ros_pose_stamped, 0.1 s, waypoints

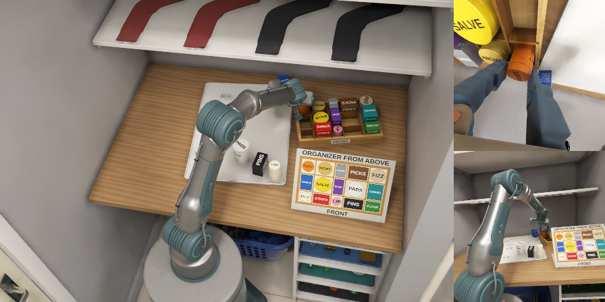R 683 -216 86, 60 3 -80, -5 100 0, 40. Base. Camera -626 -467 1526, 56 25 -79, 29 -95 -9
pose: {position: {x: 0.6834, y: -0.2163, z: 0.0857}, orientation: {x: -0.024, y: 0.948, z: 0.010, w: 0.316}}
gripper: {position: 0.0398}
base: {forward: 0.0000, left: 0.0000, turn_left: 0.000}

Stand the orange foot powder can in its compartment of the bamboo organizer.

pose: {position: {x: 0.6834, y: -0.2164, z: 0.0859}, orientation: {x: -0.022, y: 0.948, z: 0.010, w: 0.317}}
gripper: {position: 0.0477}
base: {forward: 0.0007, left: -0.0001, turn_left: 0.000}
